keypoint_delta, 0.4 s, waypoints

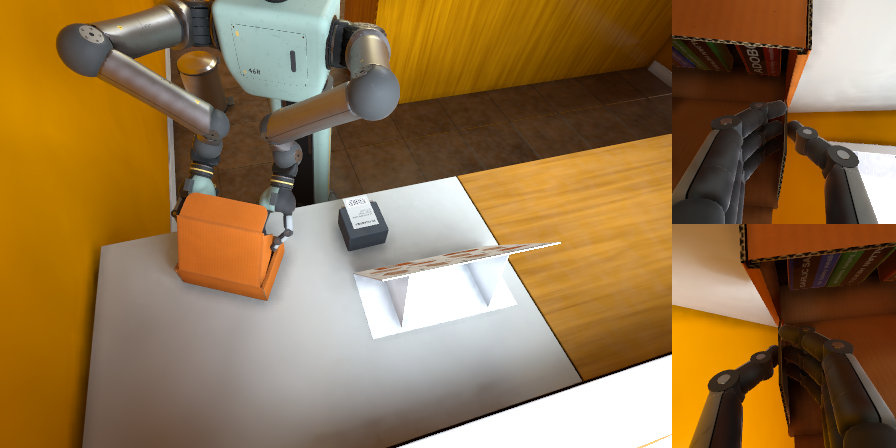R -356 804 520, -18 54 -82, 97 -2 -23, 0, tips 0 -9 144, 23 4 146, 0 5 146, -23 6 146. L -139 803 486, -17 61 -78, 98 1 -21, 1, tips 0 11 145, 23 -7 146, 0 -8 146, -23 -9 146. Base. Camera 1713, 3 82 57, 100 -4 0

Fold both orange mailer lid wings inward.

R501500500494500501502500499t500527482i500485492m500484492r500484491 L516476520518546540482543551t500510499i500488500m500488500r500489500 B500500500
